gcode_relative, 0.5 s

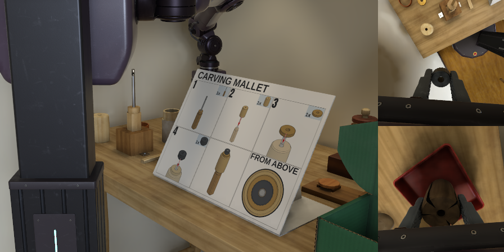R 613 -349 81, 0 0 -100, 39 -92 0, 58. L 378 57 422, 0 0 -100, -99 -12 0, 30. Base. Camera -1010 -226 470, 96 -3 -27, -3 -100 1

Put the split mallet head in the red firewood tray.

T1 G91 G1 X-0.4 Y0.4 Z-16.2 A0.1 B-0.2 C0.0 S73.5
T2 G91 G1 X-0.2 Y0.3 Z0.1 A0.0 B0.0 C0.0 S20.4
